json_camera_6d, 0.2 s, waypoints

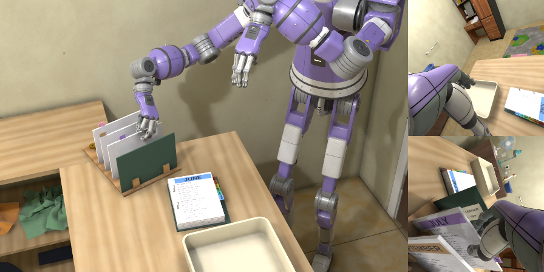R -210 -7 2008, -38 87 32, 57 49 -65, 19, tips 15 30 124, 23 64 125, 6 64 125, -10 40 66. L 117 -182 1675, 3 78 62, 49 -56 67, 96, tips 15 12 123, 21 -106 124, 4 -106 125, -13 -107 122. Base. Camera 1378, -4 -78 -62
{"right": {"position": [-0.210, -0.007, 2.008], "rotation": [0.727, 0.063, 0.684, 0.573, 0.493, -0.654], "gripper": 0.019, "thumb": [0.015, 0.030, 0.124], "index": [0.023, 0.064, 0.125], "middle": [0.006, 0.064, 0.125], "ring": [-0.010, 0.040, 0.066]}, "left": {"position": [0.117, -0.182, 1.675], "rotation": [-0.873, -0.281, 0.398, 0.486, -0.557, 0.674], "gripper": 0.096, "thumb": [0.015, 0.012, 0.123], "index": [0.021, -0.106, 0.124], "middle": [0.004, -0.106, 0.125], "ring": [-0.013, -0.107, 0.122]}, "base": [0.000, 0.000, 0.000]}

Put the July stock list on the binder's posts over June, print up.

{"right": {"position": [-0.210, -0.006, 2.009], "rotation": [0.727, 0.065, 0.684, 0.572, 0.494, -0.655], "gripper": 0.020, "thumb": [0.015, 0.030, 0.124], "index": [0.023, 0.064, 0.125], "middle": [0.006, 0.064, 0.125], "ring": [-0.010, 0.040, 0.066]}, "left": {"position": [0.117, -0.182, 1.675], "rotation": [-0.873, -0.281, 0.398, 0.486, -0.557, 0.674], "gripper": 0.096, "thumb": [0.015, 0.012, 0.123], "index": [0.021, -0.106, 0.124], "middle": [0.004, -0.106, 0.125], "ring": [-0.013, -0.107, 0.122]}, "base": [0.000, 0.000, 0.000]}
